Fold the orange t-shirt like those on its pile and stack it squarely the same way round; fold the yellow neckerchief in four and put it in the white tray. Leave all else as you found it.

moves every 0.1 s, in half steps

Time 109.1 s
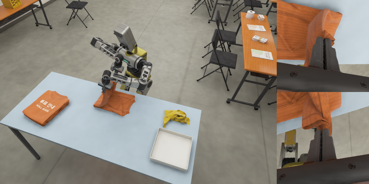C547 R452800587477597508408476532002e408735626 L431800532477597508408476532002e512770526

R539542483 L538542486
R539542483 L537542484
R540542485 L537540484
R538538486 L536538485
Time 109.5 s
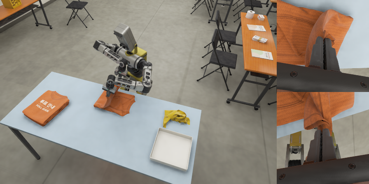C547 R460809583477597508408476532002e415738619 L439809529477597508408476532002e521775525

R523524491 L523524491
R507508496
hold
hold
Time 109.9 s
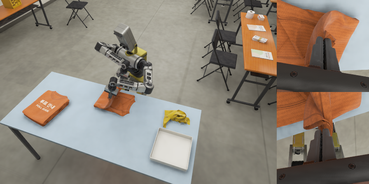C547 R463812582477597508408476532002e418740617 L442812528477597508408476532002e524777524

hold
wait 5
R498500501 L498500501
L497500502 B500500503
R498500501 L497500502 B500500505
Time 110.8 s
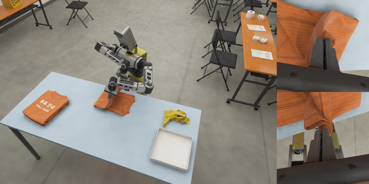C547 R463812582477597508408476531002e418740617 L442812528477597508408476531002e524777524

R498500501500502500500 L496500500500502500500 B500500508
R497500502 L492500502 B500500510
R493500504500504500500 L489500505500502500500 B500500512
R490500503 L485500507500504500500 B500500514
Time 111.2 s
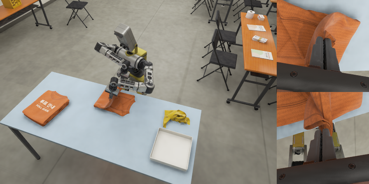C547 R464812582477597508408476530002e418739615 L443812527477597507408476530002e526777525

R489500505500504500500 L480500510500506500500 B500500516
R489500505501506502500 L477500509501506502500e482492501 B500500518
R488500507501506502500 L476500510501506502500 B500500519
R485500507500506500500 L472498512500506500500 B500500521
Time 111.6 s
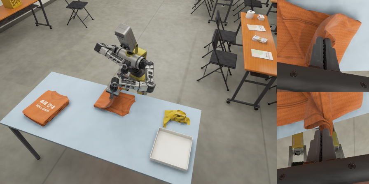C547 R465812581477597507407475529002e418739612 L445812526477597507408476529002e528776527

R484500508500508500500 L469500514500506500500 B500500522
R482500509500508500500 L466500514500508500500 B500500523
R482500509500508500500e488490512 L466500514500508500500 B500500523
R481500507500508500500 L464500515498508501500 B500500524
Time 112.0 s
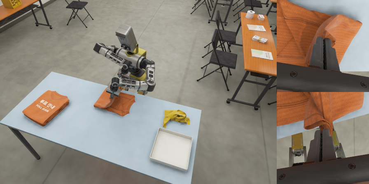C547 R465812581477597507407476528002e417738609 L446812526477597507407476528002e528775530

R480500510500510500500 L463500516498510501500 B500500524
R480500510500510500500 L463500516501510502500 B500500524
R479498508500510500500 L461500517501508502500 B500500523
R480500510500508500500 L461500517500508500500 B500500523
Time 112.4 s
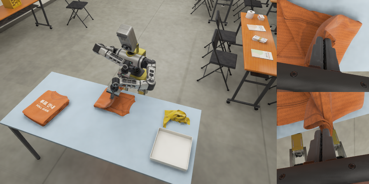C547 R465812581477597507407476528002e416737606 L446812526477597507407475528002e528775533

R480500510500508500500 L463500516500510500500 B500500522
R480500510501508502500 L464498515500510500500 B500500521
R481500507501510502500 L464500515500508500500 B500500520
R482500509500508500500 L466500514498508501500 B500500518
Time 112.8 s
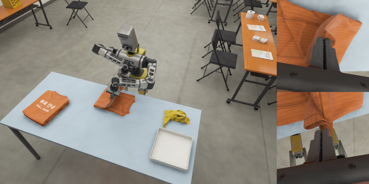C547 R465812581477597507407475529002e415736603 L446812526477597507407476528002e527775536

R484500508500508500500 L468500513498508501500 B500500516
R484500508500508500500 L471500513500506500500 B500500514
R485500507500506500500 L472500512500506500500 B500500512
R487500506500504500500 L476500510500506500500e480494505 B500500510
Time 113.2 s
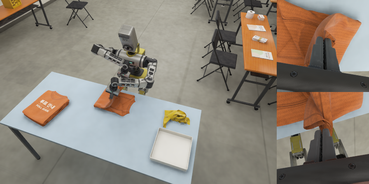C547 R464812581477597507408476529002e413736602 L444812526477597507408476530002e525775539

R490500503500504500500 L479498508e484492505 B500500508
R493500504500504500500 L484498508501504502500 B500500506
R493500504500504500500 L487500506
R493500504 L489502505500502500500
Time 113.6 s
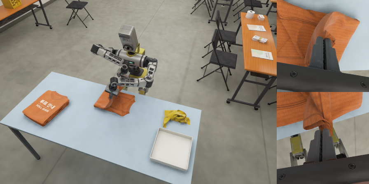C547 R464812582477597507408476531002e412735601 L443812527477597508408475531002e524774540

R494498501500502500500 L490500503500502500500
L495500503500502500500
R500500500
L500500500
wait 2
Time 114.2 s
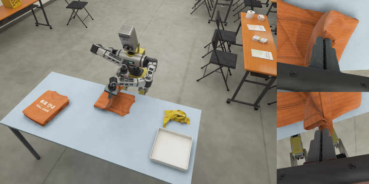C547 R463812582477597507408476532002e411735601 L441812527477597508408476532002e523774540

hold
R511516495 L511516495
R524532490 L523532491
R529540487 L532540487
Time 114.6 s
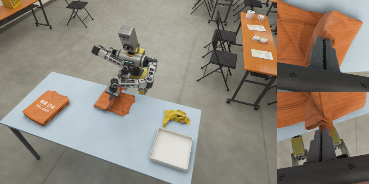C547 R466816581477597508408476531002e414737599 L445816526477597508408476532002e525776540

R529538490 L530538489
R529538490 L529538490
R528538488 L528540488
R528538488 L528540488
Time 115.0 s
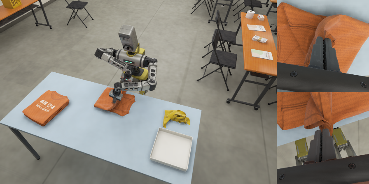C547 R472825578477597508408476532002e421741594 L451825524477597508408476532002e532781538

R529538490 L529538490
R529538490500500500500 L529536490
R529538490 L529538490
R524534490 L523534491
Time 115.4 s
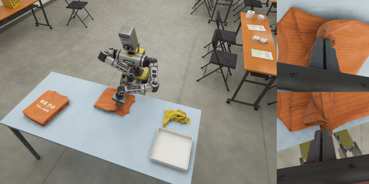C547 R479833576477597508408476531002e428746589 L457833522477597508408476531002e538786538

R518530491501500502500 L518532491501500502500e519510500
R517528494 L515528493
R517528494499500503500 L517528494501500502500
R517530494499500503500 L517528494
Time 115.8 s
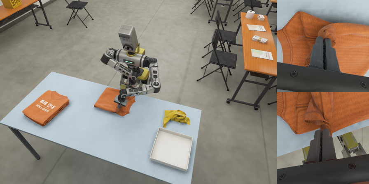C547 R482839575475597508409474532002e434750587 L460839520476597509409474532002e542788538

R516530492501500502500e519532486 L516528492501500502500
R516528492501500502500e513544483 L515528493502500503500
R516528492e508546483 L515530493
R514524496499500503500e511540487 L513524494499500503500
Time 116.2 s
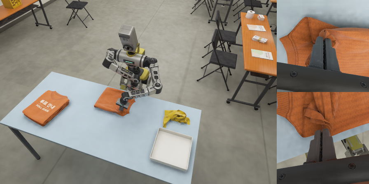C547 R486845573474596509409473531002e437758583 L464845519474596509409473531002e545792539

R508520498500500504500e508532490 L508520498499500503500
R505520497e506532491 L506520499500500504500
R505520497501500502500e508528493 L506520499
R506520499502500503500e509526495 L506520499502500503500
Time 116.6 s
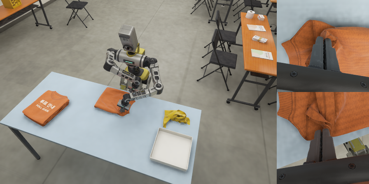C547 R487849573472595510410470531002e439765582 L465849519472596509410470531002e548794540

R504518500e510528494 L506518499
R503510498 L503510498
R502504499
hold
hold
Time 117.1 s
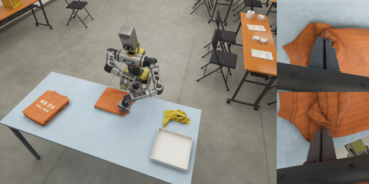C547 R488852573471595510410469531002e440769581 L466851518471595510410470531002e548795540

hold
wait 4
R500502500500500500510 L500502500500500500510
R502504499499500498514e493514497 L502504499500500500513
R502504499e492524495 L502506499499500498500
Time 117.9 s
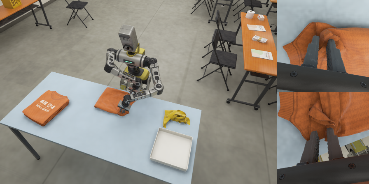C547 R488852572471595510410470531016e439770581 L466852518471595510410470531015e548795540

R503504498498500497500e491520496 L503506498498500497500
R511504495497500490500 L512504497497500490500
R522502494494500483500 L524502493496500486500
R525502492493500481500 L527502491494500483500
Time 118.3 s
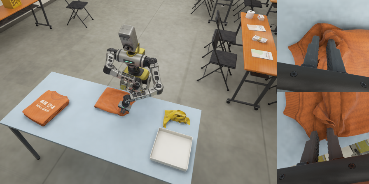C547 R491853572478597507408477532016e437772580 L469853518478597508408476532015e548794540

R525502492492500479503 L526502489494500483503
R525502492492500479500 L527502491494500483500
R523498491493500481500 L527498491494500483500
R515480493495500484500 L517480494494500487500
